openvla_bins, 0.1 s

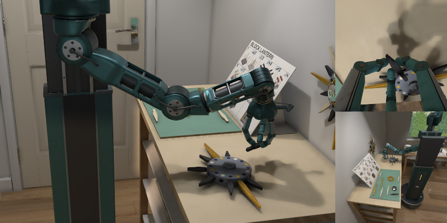R 300 98 1506, -3 92 38, -41 34 -85, 18, tips 0 -16 152, 17 10 152, -15 9 152. Base. Camera 742, 2 -92 -39

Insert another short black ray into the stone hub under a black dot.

128 137 132 127 128 128 6 128 128 128 128 128 128 128 128 128 128 128 128
